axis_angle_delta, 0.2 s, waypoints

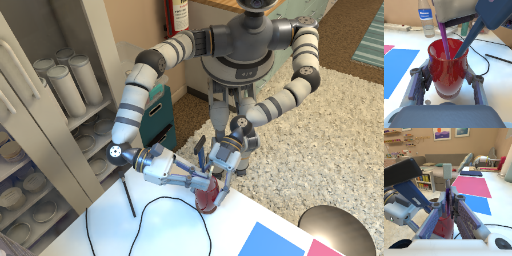R 599 -278 170, 42 89 -15, 90 -43 -2, 7. L 587 -266 73, 71 -60 -37, -64 -76 0, 65. Camera 929 -340 734, -67 8 -74, 15 99 -3

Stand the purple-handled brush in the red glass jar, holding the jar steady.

right position: 0.0 -0.1 -1.1; rotation: 0.48 0.87 -0.11 0.5; gripper: 2.8
left position: 0.0 0.0 0.0; rotation: -0.02 0.89 0.45 0.6; gripper: 5.6
